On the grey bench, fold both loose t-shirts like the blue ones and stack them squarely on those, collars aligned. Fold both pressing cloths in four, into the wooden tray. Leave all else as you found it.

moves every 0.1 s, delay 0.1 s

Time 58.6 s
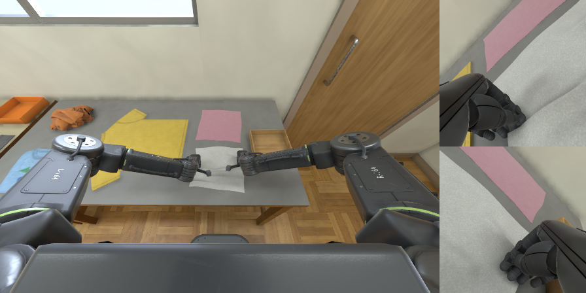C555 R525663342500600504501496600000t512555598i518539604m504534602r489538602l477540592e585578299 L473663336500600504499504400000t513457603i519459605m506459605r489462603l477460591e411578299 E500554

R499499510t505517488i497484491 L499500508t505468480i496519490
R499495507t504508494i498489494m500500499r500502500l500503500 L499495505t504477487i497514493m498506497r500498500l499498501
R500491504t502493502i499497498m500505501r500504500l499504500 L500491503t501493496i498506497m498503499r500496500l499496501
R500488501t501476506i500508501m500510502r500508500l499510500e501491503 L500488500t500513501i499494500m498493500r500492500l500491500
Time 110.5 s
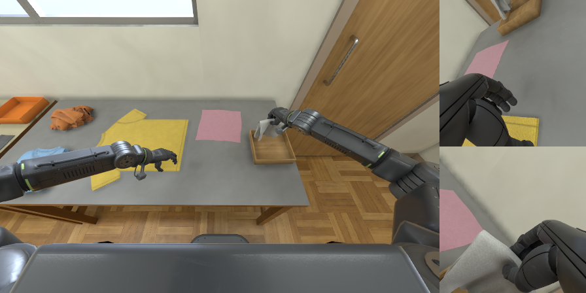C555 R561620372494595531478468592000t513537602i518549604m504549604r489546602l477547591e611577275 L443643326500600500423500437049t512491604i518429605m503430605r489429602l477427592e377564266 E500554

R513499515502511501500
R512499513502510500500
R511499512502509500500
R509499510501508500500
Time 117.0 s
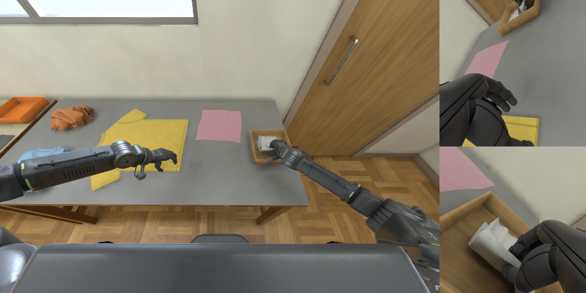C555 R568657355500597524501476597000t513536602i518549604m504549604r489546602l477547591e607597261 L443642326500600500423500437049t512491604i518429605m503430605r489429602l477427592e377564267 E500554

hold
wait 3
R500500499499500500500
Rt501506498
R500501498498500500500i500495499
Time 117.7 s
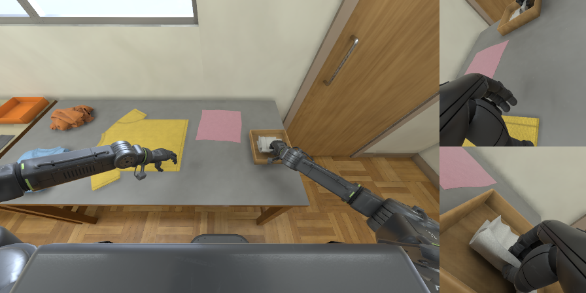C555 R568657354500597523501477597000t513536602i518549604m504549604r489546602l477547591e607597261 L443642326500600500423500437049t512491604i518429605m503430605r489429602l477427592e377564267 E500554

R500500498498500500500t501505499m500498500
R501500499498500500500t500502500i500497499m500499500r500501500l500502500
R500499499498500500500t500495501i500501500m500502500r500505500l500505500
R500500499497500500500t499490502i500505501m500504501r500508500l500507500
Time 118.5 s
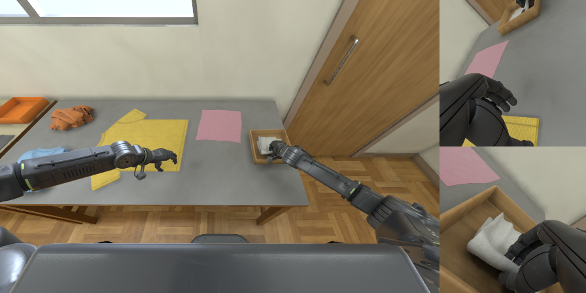C555 R568658353500599517501483599016t512525604i518554605m503554605r489554602l477556591e607595263 L443642326500600500423500437049t512491604i518429605m503430605r489429602l477427592e377564266 E500554

R500498498494500501500t500498500i500502500m500502500r500502500l500502500
R500497498494500500500t500494500i500505500m500506500r500506500l500506500
R500496498494500500500t500498500i500502500m500502500r500502500l500502500
R501494498494500500500t500496500i500504500m500504500r500504500l500504500
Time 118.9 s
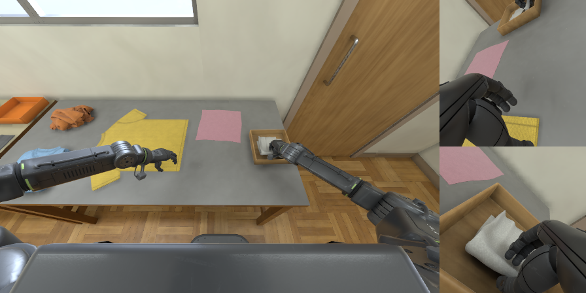C555 R568657353500599511501489599024t512521604i518558605m503558605r489558602l477560591e607594264 L443642326500600500423500437049t512491604i518429605m503430605r489429602l477427592e377564266 E500554

R501491499494500500500e503490509
R502488498493500500500t500497500i500503500r500503500
R502486498493500500500m500502500l500502500
R503485497493500500500
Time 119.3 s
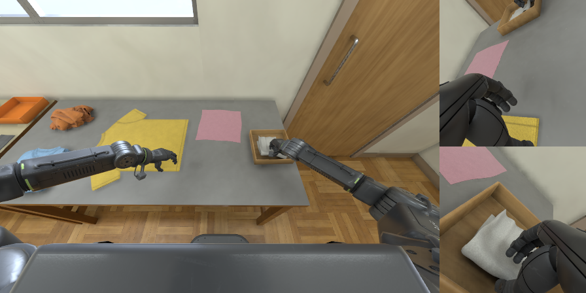C555 R568655353500600504501496600031t512518604i518562605m503561605r489562602l477563592e608591267 L443642326500600500423500437049t512491604i518429605m503430605r489429602l477427592e377564266 E500554

R502485496495500500500
R503486496496500500500
R504487497
R505488497498500500500
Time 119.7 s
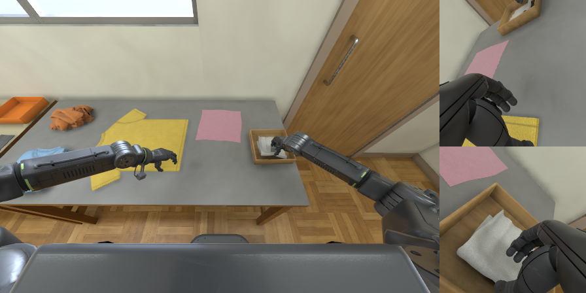C555 R569650351500600497501503600033t512517604i518562605m503563605r489563602l477565592e610588268 L443642326500600500423500437049t512491604i518429605m503430605r489429602l477427592e377564266 E500554

R506489498
R506489497498500500500
R507489497
R508490497
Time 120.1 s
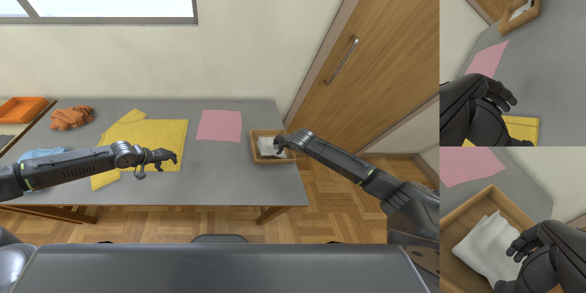C555 R571646351500600495501505600033t512517604i518562605m503563605r489563602l477565592e612585267 L443642326500600500423500437049t512491604i518429605m503430605r489429602l477427592e377564266 E500554

R508491497499500500500
R508491498
R509491498498500500500
R509491498
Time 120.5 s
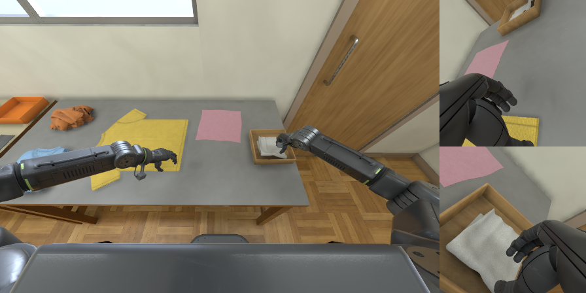C555 R573644350500600494501506600033t512517604i518562605m503563605r489563602l477565592e613584267 L443642326500600500423500437049t512491604i518429605m503430605r489429602l477427592e377564266 E500554

R508492498
R506494498
hold
hold
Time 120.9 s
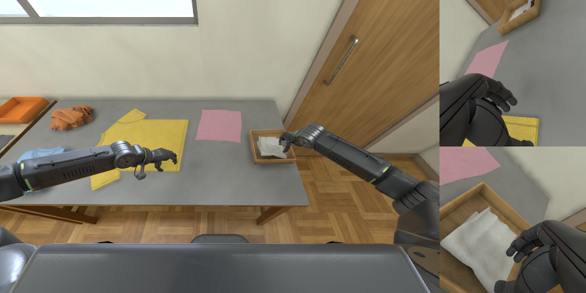C555 R576641350500600492501508600033t512517604i518562605m503563605r489563602l477565592e614582266 L443642326500600500423500437049t512491604i518429605m503430605r489429602l477427592e377564266 E500554

hold
hold
B504500500
B514500500
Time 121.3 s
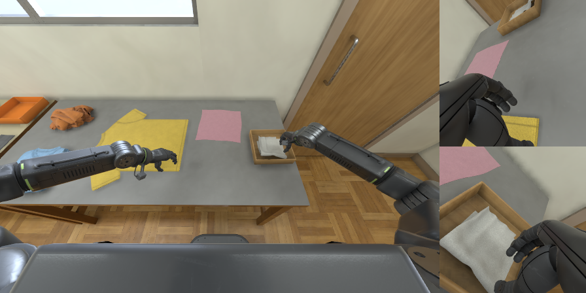C554 R576641350500600492501508600033t512517604i518562605m503563605r489563602l477565592e614582266 L443642326500600500423500437049t512491604i518429605m503430605r489429602l477427592e377564267 E500554

B527500500
B537500500
B543499500
B542499500
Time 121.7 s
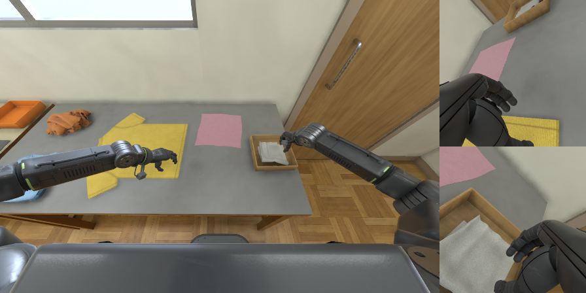C554 R576641350500600492501508600033t512517604i518562605m503563605r489563602l477565592e614582265 L443642327500600500423500437049t512491604i518429605m503430605r489429602l477427592e377564265 E500554

B535500500
B523500500
hold
R500497495500500501500
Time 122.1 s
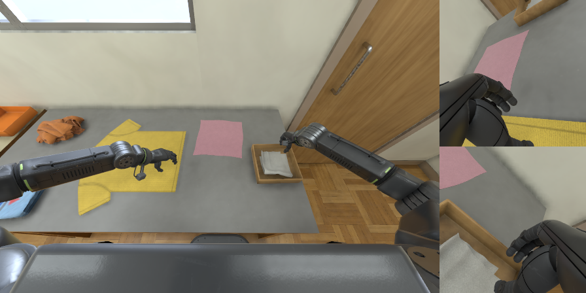C555 R576641348500600492501508600033t512517604i518562605m503563605r489563602l477565592e615581263 L443642325500600500423500437049t512491604i518429605m503430605r489429602l477427592e377564264 E500554

hold
hold
hold
hold
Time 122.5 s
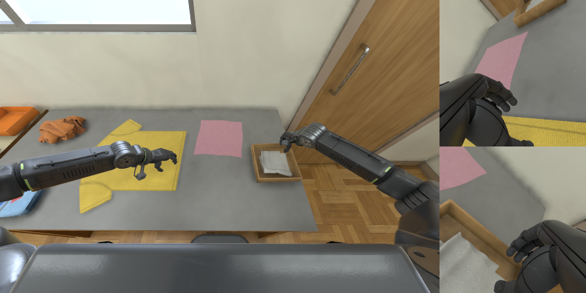C554 R576641350499600492501508600033t512517604i518562605m503563605r489563602l477565592e614582266 L443642326500600500423500437049t512491604i518429605m503430605r489429602l477427592e377564267 E500554

hold
hold
hold
hold
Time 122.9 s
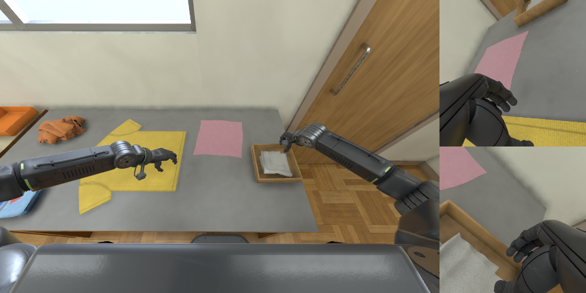C555 R576641349499600492501508600033t512517604i518562605m503563605r489563602l477565592e615581266 L443642326500600500423500437049t512491604i518429605m503430605r489429602l477427592e377564266 E500554

hold
R496500500t500499500i500501500r500501500 L503500503500499500500
R492499501t500498500i500502500m500501500l500501500 L505499506500497500500t501501500i500499500m500499500r500499500
R487499502501501500500r500501500 L508499509500496500500
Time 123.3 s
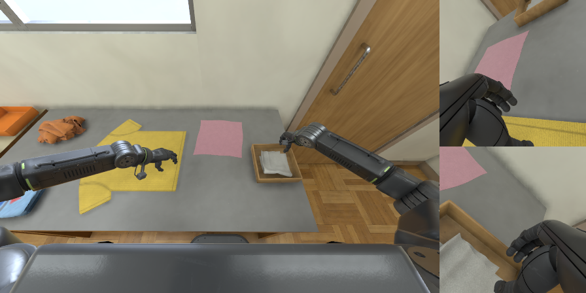C555 R575641350499600491501509600034t512516604i518563605m503563605r489563602l477565592e614582266 L444642327500600500423500436049t512491604i518429605m503429605r489429602l477427592e377564267 E500554

R485499503t500498500i500502500m500502500r500502500l500502500 L509499512500495500500t500502500l500499500
R483500503 L510500514501494500500
R481500504501500500500t501497500i499502500m500503500r500503500l500503500 L511500516501493500500i500499500m500499500r500499500
R480500504501501500500m500502500r500502500l500502500 L512500517501492500500t500501500
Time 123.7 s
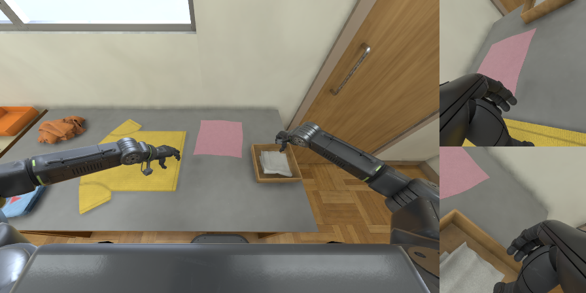C555 R571641351499600492502508600038t512514604i518565605m503565605r489565602l477567592e612584268 L447642331500600500427500432052t513493604i518429605m503429605r489428602l476426592e379566270 E500554

R478500505502501500500t500497500i500502500m500502500r500502500l500502500 L513499518501492500500t500501500i500499500m500498500r500498500l500499500
R478500506t500498500i500502500r500502500l500502500 L514499520501492500500m500499500
R477500507t500498500i500502500m500502500r500502500l500502500 L514500521500491500500t500501500i500499500m500499500l501499500
R476500508501501500500t500498500i500502500m500502500r500502500l500502500 L515500522500491500500t500501500m500499500
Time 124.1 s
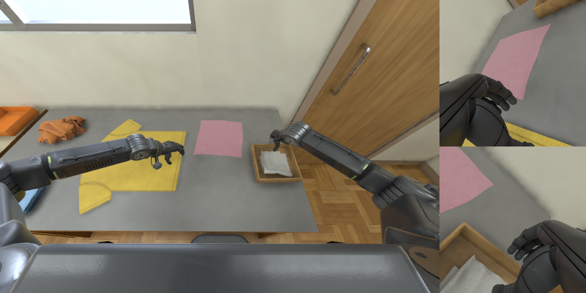C555 R564641353499600494503506600043t513511604i518567605m503567605r489568602l477570592e609587271 L451642337500600500433500425054t512494604i518428605m503427605r489427602l476425592e382569274 E500554

R476500509502501500500t500498500i500502500m500503500r500502500l500502500 L515500523501490500500t500502500i500498500r500499500l500499500
R476500509502502500500t500497500i500503500m500503500r500503500l500502500 L515500524501490500500m500499500
R476501509l500502500 L515501524501490500500t500502500i500498500m500498500r500498500l500499500
R476501510502501500500t500497500i500503500m500503500r500503500l501501500 L515501524501489500500
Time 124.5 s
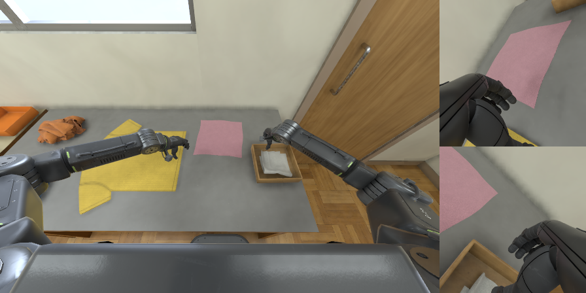C555 R555642357499600495505505600050t513508604i518570605m503571605r489571602l477573592e602590276 L456643346500600500443500418057t512496604i518426605m503426605r489426602l477424592e389574281 E500554

R476501511502501499500l500502500 L516501525501489499500t500502500i500499500l500498499
R477501512502501499500t500497500i500503500m500503500r500503500l500503500 L515501526501489500500t500501500
R478502513502501500500l500500501 L515501526501489500500t500502500i500498500m500499500r500498500l500498499
R478502513502501500500t500497500i500503500m500503500r500503500l500502500 L514501526501489500500t500501500l500499500e524508519
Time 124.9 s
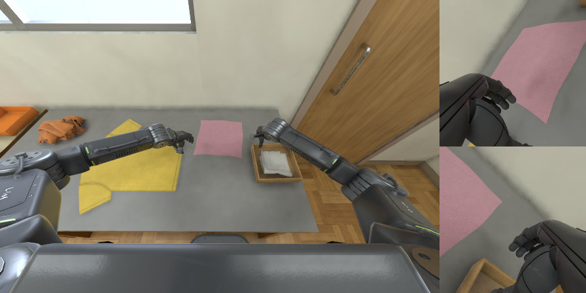C555 R548642360500600497506503600055t512506604i518573605m503573605r489574602l477576591e597593280 L461644354500600500453500412059t512497604i518425605m503425605r489424602l477423591e394577286 E500554

R479502513502501500500l500502499 L514501525501488500500t500502500m500498500l500499500e524507518
R480502513502502500500t500496500i500503500m500503500r500503500l500504499 L514501526501488500500t500501500e525506518
R481502513t500498500 L513502526501489500500t500501500i500499500r500499500l500499500
R482503514502501500500t500498500i500502500m500502500 L513502526501490500500
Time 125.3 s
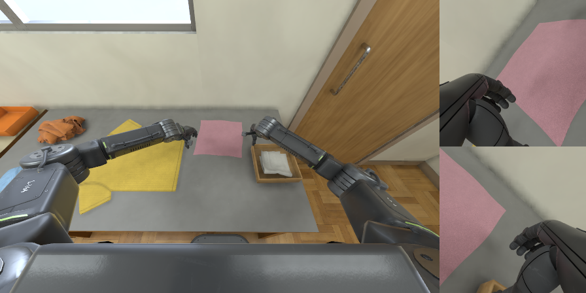C555 R541643365500600499507501600061t512503604i518576605m503576605r489577602l477577591e590594284 L466644363501600501465501406063t512498604i518423605m503423605r489423602l477421590e402579291 E500554

R483504516 L512503526501490500500
R484506518 L512504526501491500500
R484508519e475498515 L513506527501493500500
R484510520501501500500e473497515 L512508528501494500500
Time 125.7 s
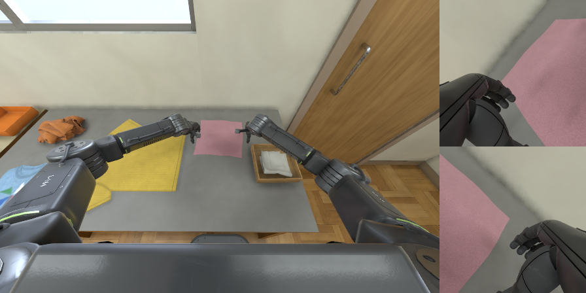C555 R535645371500600500508500600063t512502604i518577605m503578605r489577602l477579590e583595288 L470646372501600501475501403063t512499604i518423605m503423605r489422602l477422591e410581296 E500554

R485512520 L512510528501494500500
R487513520 L510512526501494500500
R489514518502500500500 L509513524501494501500
R490514516 L508513521501495501500
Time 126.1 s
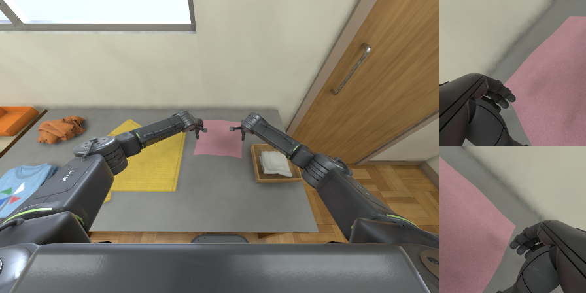C555 R530650379500600500509500600063t512502604i518577605m503578605r489577602l477579590e572595294 L474650382501600501483501401063t512499604i518423605m503423605r489422602l477422591e425583301 E500554

R492513513 L507513518501495500500
R495513510 L505513514500495500500
R496513507 L504513510500496500500
R498512504 L502513506501497500500
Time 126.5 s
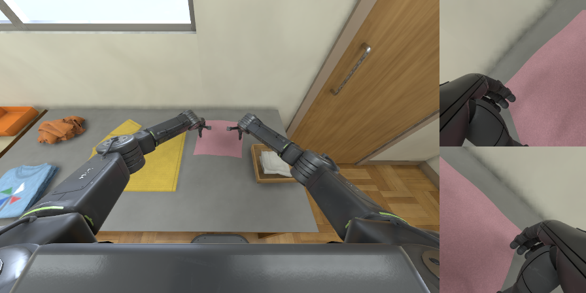C555 R528655383500600501508499600063t512502604i518577605m503578605r489577602l477579590e567594295 L476654387501600501488501401063t512499604i518423605m503423605r489422602l477422591e433585303 E500554

R499511502 L501512503501497501500
R499511501 L500511501
R500510500 L500510500
R500507499 L500507499
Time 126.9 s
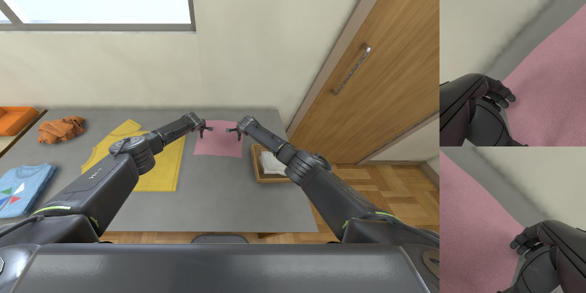C555 R528659384500600501509499600063t512502604i518577605m503578605r489577602l477579590e562595296 L476658389500600501491501400063t512499604i518423605m503423605r489422602l477422591e440586303 E500554

hold
hold
L500499498
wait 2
R500500499 L500500498
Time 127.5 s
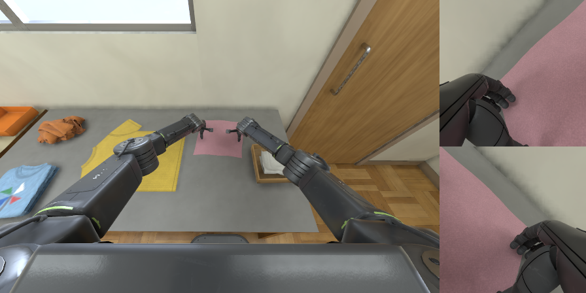C555 R528660384500600501509499600063t512502604i518577605m503578605r489577602l477579590e561595296 L476660389500600502491501400063t512499604i518423605m503423605r489422602l477422591e442587303 E500554

R499501499 L500501498
R499503499 L500503497
R499504498 L500504497
R499504498 L500505497
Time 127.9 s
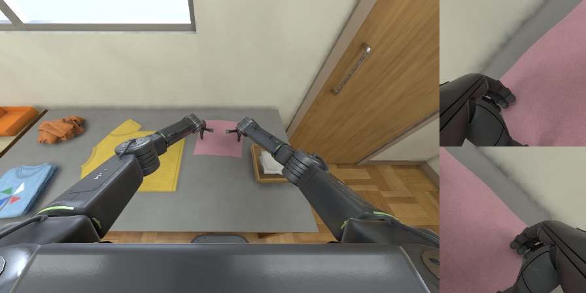C555 R528661384500600501509499600063t512502604i518577605m503578605r489577602l477579590e560595296 L476661389500600502491502400063t512499604i518423605m503423605r489422602l477422591e443587303 E500554

R499504498 L500504497
R499504498 L500504497
L500503497
R500502498
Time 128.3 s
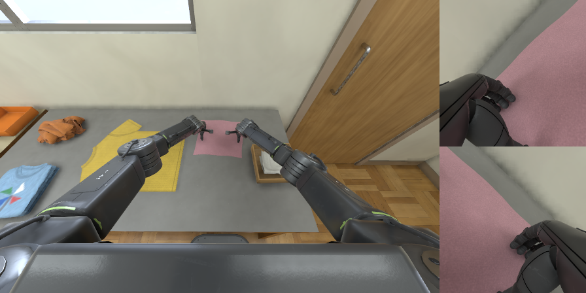C555 R527663384500600502508498600063t512502604i518577605m503578605r489577602l477579590e559595296 L476663389500600502491502400063t512498604i518423605m503423605r489422602l477422591e445588303 E500554

hold
Rt501499500 Lt501501500
Rt501501500i500498500m500497500r500498500l500499501 Lt501499500i500502500m501502500r500502500l500501500
Rt501506500m500498500r500495500l500495501 Lt501495500i499504500r500507500l500505501
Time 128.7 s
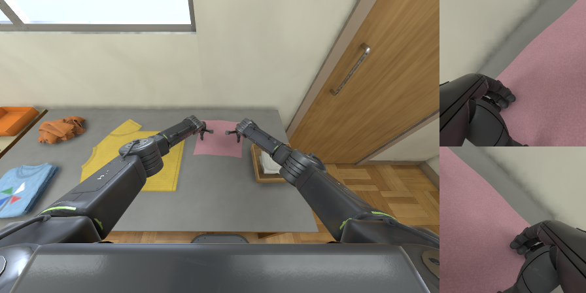C555 R527663385500600501508499600063t512502604i518577605m503578605r489577602l477579590e559595297 L476663389500600501491501400063t512498604i518423605m503422605r489422602l477422591e445588303 E500554

Rt501512500i500495500m500497500 Lt501490500i499506500m500503500l500505501
Rt501516500i500493500m500496500r500496500l500497501 Lt501489500i500505500m500503500l500503500
Rt501516500i500493500m500495500r500496500l500499499 Lt501488500i500505500m500504500r500503500l499501499
Rt501511499i500495500m500495500r500495500l500498499 Lt501490500i500505500m500504500r500504500l499501499
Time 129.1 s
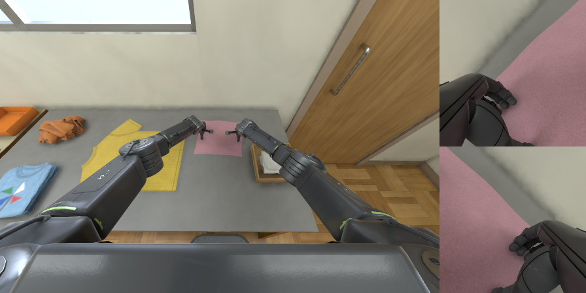C554 R527662385500600501508499600047t512512604i518570605m503574605r489572602l477571593e559595297 L476663389500600501491501400052t512492604i518429605m503425605r489429602l478431593e445588304 E500554

Ri500496500m500495500r500494500l500496499 Lt501493500m500504500r500505500l499501499
R501503500501501499500t500503500m500496500r500494500l499498499 Lm500503500l499501498
Rt500499500i500499500m500498500r500498500l500496499 Lt500498500i500499500r500501500l499498499
Rt500493501i500502500m500501500r500503500l499504499 Lt500501500i500497500r500497500l500496498
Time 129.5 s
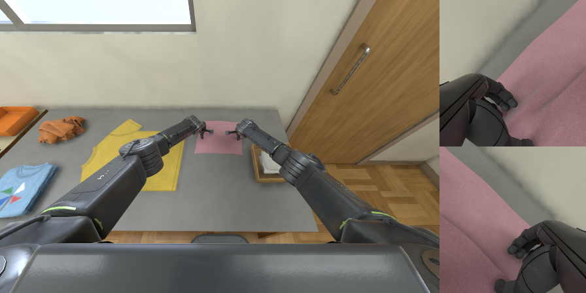C554 R527663385500600502509498600038t513517604i518567605m503569605r489565602l477566592e558595297 L476663389500600501491501400046t512489604i517433605m503429605r489434602l477434593e445588304 E500554

R500502499500500500500t500490501i500504500r500506500l500505500 Lt500503500i500496500r500495500l500493499
Rt500490501i500504500m500502500 Lt500503500
Rt500489500r500503500l500504500 Lt500503500
R501503498t500490500 Lt501503500m500499500
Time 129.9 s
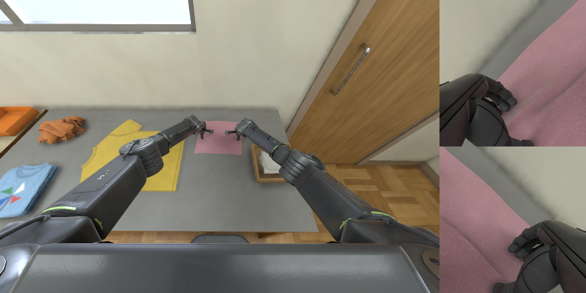C555 R527662385500600502509498600047t513511604i518571605m503571605r489571602l477572592e558595297 L476663389500600501491501400049t512491604i517429605m503430605r489429602l477427592e445588303 E500554

Rt500491500 Lt501504501m500499501
Rt500495500i500498500m500498500r500498500l500500499 Lt501500501i500501501r500502500l500502500
Rt500504500m500499500r500495500l500497500 Li500502501m500502501
Rt501512500i500496500m500498500r500495500l500494500 Lt500496500i500503500m500501500r500505500l500504500
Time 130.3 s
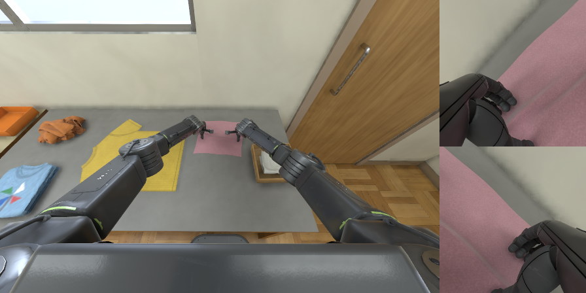C554 R527662385500600501509499600051t512507604i518569605m503570605r489569602l477572592e558595297 L476663389500600501491501400049t512491605i517429606m503429606r489430602l477428592e445588303 E500554

Rt501518499i500494500m500497500l500495500 Lt501491499i500505499m500502499r500505500l500505500
R501502499501500500500t501519498i500493499r500498500 L500503498501500499500t501485498i500507499m500504499
Rt501516497i500493499m500495499r500496500l500497500 Lt501484497i500507499m500505499r500503500l500503500
Rt501511498i500493499m500494499r500494500l500495500 Lt501486498i500507500m500505500r500504500l500504500
